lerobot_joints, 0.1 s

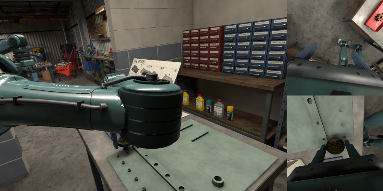R joints 74 67 -85 125 -100 86 -10, 359 -263 46, 0 0 -100, -93 38 0, 60. L joints 101 77 -79 125 105 -106 50, 337 319 214, 0 0 -100, 0 -100 0, 110. Torso joints 404. Base. Camera 11 -631 376, 75 57 -33, 58 -81 -10
{"right_j1.pos": 74.3, "right_j2.pos": 67.0, "right_j3.pos": -84.6, "right_j4.pos": 125.1, "right_j5.pos": -100.2, "right_j6.pos": 86.1, "right_j7.pos": -9.7, "right_grip.pos": 55, "left_j1.pos": 100.7, "left_j2.pos": 76.8, "left_j3.pos": -79.2, "left_j4.pos": 124.6, "left_j5.pos": 104.5, "left_j6.pos": -105.9, "left_j7.pos": 50.1, "left_grip.pos": 100, "t1.pos": 404.2, "forward.pos": 0.0, "left.pos": 0.0, "turn_left.pos": 0.0}

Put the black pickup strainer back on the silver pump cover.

{"right_j1.pos": 74.3, "right_j2.pos": 67.0, "right_j3.pos": -84.6, "right_j4.pos": 125.1, "right_j5.pos": -100.2, "right_j6.pos": 86.1, "right_j7.pos": -9.7, "right_grip.pos": 40, "left_j1.pos": 100.7, "left_j2.pos": 76.8, "left_j3.pos": -79.2, "left_j4.pos": 124.6, "left_j5.pos": 104.5, "left_j6.pos": -105.9, "left_j7.pos": 50.1, "left_grip.pos": 100, "t1.pos": 404.2, "forward.pos": 0.0, "left.pos": 0.0, "turn_left.pos": 0.0}
